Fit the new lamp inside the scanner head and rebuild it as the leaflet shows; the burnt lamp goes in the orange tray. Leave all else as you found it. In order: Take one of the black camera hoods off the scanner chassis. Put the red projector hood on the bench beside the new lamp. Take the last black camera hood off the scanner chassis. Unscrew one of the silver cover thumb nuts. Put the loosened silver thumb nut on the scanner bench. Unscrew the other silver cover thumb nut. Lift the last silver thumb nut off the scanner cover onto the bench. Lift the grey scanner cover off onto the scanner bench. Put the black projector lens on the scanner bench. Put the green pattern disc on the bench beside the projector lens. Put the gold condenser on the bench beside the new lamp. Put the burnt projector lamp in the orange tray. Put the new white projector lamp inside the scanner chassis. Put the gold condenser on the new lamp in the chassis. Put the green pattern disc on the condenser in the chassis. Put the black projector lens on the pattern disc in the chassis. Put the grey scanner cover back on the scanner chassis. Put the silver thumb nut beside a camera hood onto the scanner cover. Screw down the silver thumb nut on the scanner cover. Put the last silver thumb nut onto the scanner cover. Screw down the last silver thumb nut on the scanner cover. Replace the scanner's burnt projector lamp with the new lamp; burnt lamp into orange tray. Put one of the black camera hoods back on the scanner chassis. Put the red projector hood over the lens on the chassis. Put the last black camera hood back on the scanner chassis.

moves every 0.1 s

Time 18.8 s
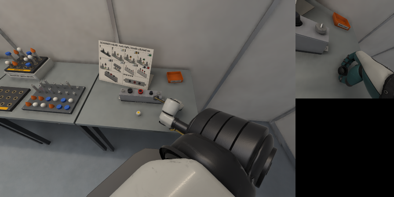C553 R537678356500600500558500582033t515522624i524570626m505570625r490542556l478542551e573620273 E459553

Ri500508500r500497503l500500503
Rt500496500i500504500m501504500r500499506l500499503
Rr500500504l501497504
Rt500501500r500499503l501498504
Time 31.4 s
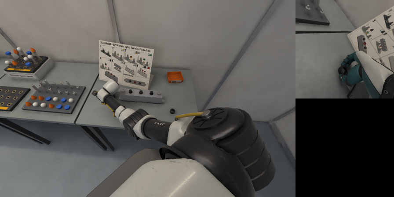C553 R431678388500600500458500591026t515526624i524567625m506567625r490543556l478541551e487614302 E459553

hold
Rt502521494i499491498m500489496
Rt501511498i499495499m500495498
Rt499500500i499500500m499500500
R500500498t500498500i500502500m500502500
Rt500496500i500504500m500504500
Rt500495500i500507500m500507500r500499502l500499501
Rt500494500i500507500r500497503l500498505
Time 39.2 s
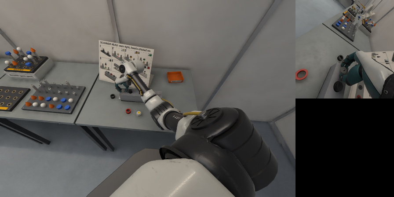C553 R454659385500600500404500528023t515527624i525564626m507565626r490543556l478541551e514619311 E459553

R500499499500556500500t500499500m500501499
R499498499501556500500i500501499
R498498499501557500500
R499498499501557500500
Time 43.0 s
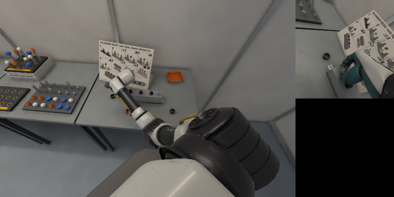C553 R454659385501600500445500584017t516529623i524562625m506561625r490541557l478541551e507625298 E459553

R500499498499444501500
R501499498499444500500
R501498498499446500500r499501499l500501500
R501499498498448500500
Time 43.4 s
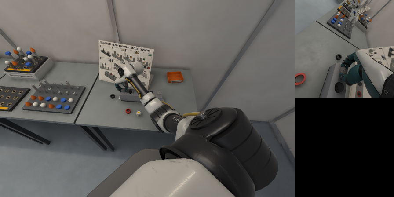C553 R453659385501600501402500519017t515529624i524562625m506561625r490542556l478542551e513618312 E459553

R501498498498453500500
R502498497498470501500
R502498498499488501500
Rt499511497i499493498m500494498
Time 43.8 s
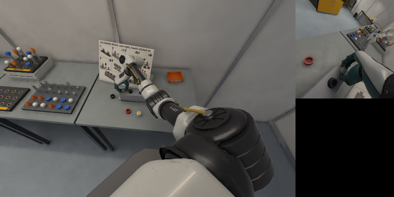C553 R454659385499600500403499474017t515529624i524561625m506561625r489543556l478542551e508608321 E459553

Rt499512496i499492497m500493497
R501498498500501499500t500510497i499493498m500494497
R501498498500504499500t501503499i499498499m500498499
R501498498500509499500t501499500i500501500m500501500
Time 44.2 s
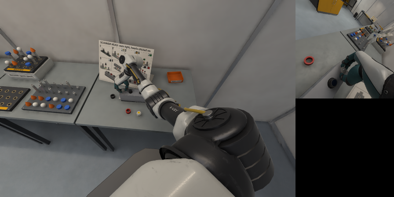C553 R454659385500600500403500476018t514528623i524561625m506561625r489543556l478542551e508609321 E459553

R502498498500526499500t501497500i500503500m500503500
R501498499500543499500t501497500i500504500m500503500
R501499498500552500500
R499498498501555501500t500501500
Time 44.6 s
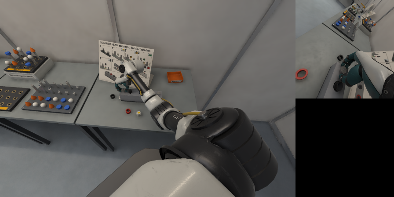C553 R454659385501600499404501528025t515525623i524566625m506566625r489543556l478542551e514619311 E459553

R499498499501556500500t500501500
R499498499501557500500m500499499
R498498499501556500500
R499499499501556500500
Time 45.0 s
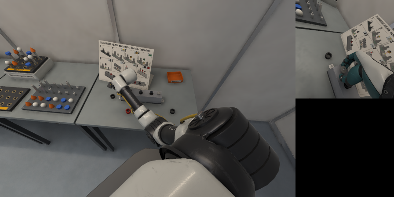C553 R454659385500600499454501589025t515526623i524567625m506565625r489543556l478542551e506626297 E459553

R499498499501557499500
R499498499501556499500i500501500m500502500r500499502l500499501
R498497499501555499500t500499501m500503501r501497503l501497503
R499497499501556499500r500498506l501498506
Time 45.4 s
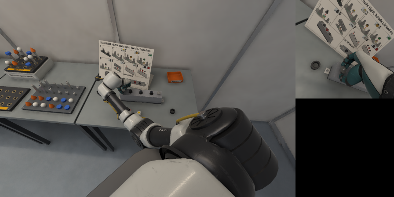C553 R454659385499600499532501595026t515526624i524567625m506567625r490541558l478541552e492620296 E459553

R499497499501552499500i500501500r500499504l501498505
R500497500500546499500l500500502
R500497499500538499500r500500502l500500502
R501496498500521499500
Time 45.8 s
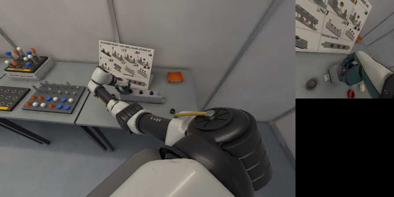C553 R454659385500600500584500554028t515525624i524568625m506568625r490540562l478539557e480606306 E459553

R500497498r500500502
Rr500500502l501500502
Rr500500502
R500498498500500500500t500505500i500495500m500495500r500500502
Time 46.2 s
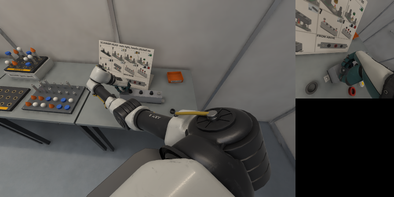C553 R454659385500600500587500550028t515525624i524568625m506568625r490540565l479539559e479604307 E459553

hold
Rt500505500i500495500m500495500
Rt500499500i500495500m500495500
Ri499500500m500495500
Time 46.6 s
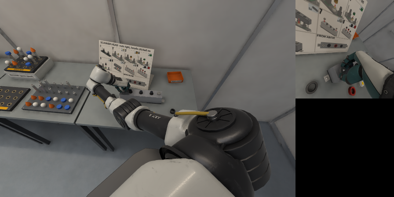C553 R454659385500600500587500549020t515528625i524563626m506563626r490540566l479539560e479604307 E459553

Rt500507498i499498499m500498498
Rt501515496i499496498m500497497r500500497l500500498
Rt501517496i499494499m500496498
R500498499500494500500t501514497r500500497l501500497
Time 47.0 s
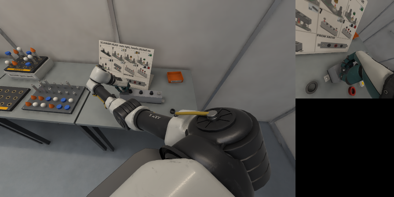C553 R454659385500600500587500550018t515530624i524563625m506562625r490540564l479539558e479604307 E459553

R500498499500478500500t501512497i499494498m500495498r500500497
R501498499500464500500t501513496m500494497l501501498
R501498499500455500500t501515495i499493497m500493497r500500497l500500498
R500499499500449500500t501517495i499492498l500500498
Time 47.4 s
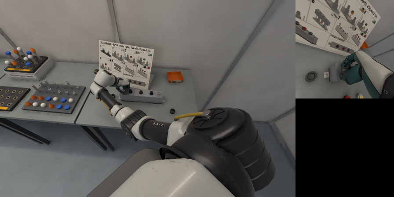C553 R454659385500600499556501583017t516530624i523563625m506562625r490540561l479540555e486616299 E459553

R500498499501446501500m499493497r500501497l500500498
R500498499501445501500r500501497l500501498
R500499499500445500500l500501498
R500499499500445500500
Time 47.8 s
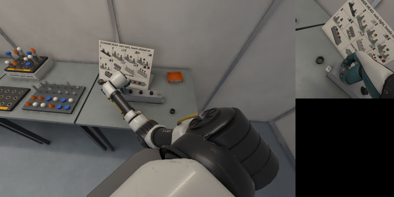C553 R454659385500600500481500598017t516530624i524563625m506562625r490541557l478540552e500625295 E459553

R500499499500446500500i499491497r500501499l500501499
R500499499500445500500
R500499498499444500500
R500499498498444501500t500516495r500501499l500501499
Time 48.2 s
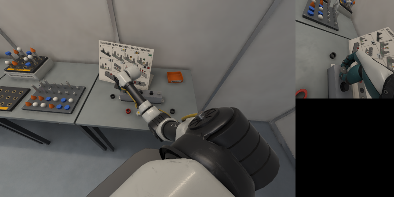C553 R454659385501600501417500555017t515531624i524563625m505562625r490542557l478541552e512623305 E459553

R500498498498446501500
R500498498499448501500
R500498498499453500500
R500498498499471500500
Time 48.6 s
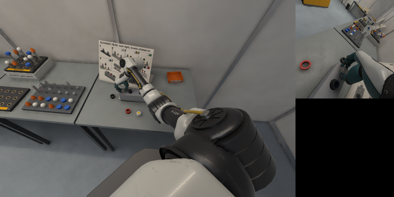C553 R454659385500600501401500485017t515530624i524562625m505562625r490542556l478542551e509611319 E459553

hold
hold
R501498498500500500500
hold
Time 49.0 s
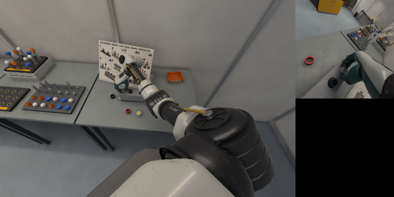C553 R454659385500600500403500475017t514530624i524562625m505562625r490542556l478542551e508608321 E459553

Rt502513496i499494498m500495498
R500498498500503500500t501504499i500498499m500498499
R500498498500509500500t500499500i500501500m500501500
R501498498500525500500t500497500i500503500m500503500
